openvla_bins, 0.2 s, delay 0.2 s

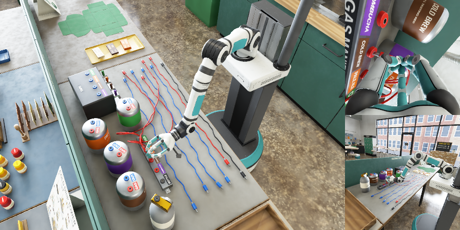R -119 201 1357, -79 58 -20, -43 -75 -50, 7, tips 0 -10 145, 5 -1 142, 8 9 145, -9 8 145, -14 -4 141. Base. Camera 1285, 0 -63 -78

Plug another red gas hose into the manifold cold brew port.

131 127 131 128 128 128 12 128 127 128 129 127 128 129 128 128 128 127 128 128 128 128 128 128 128
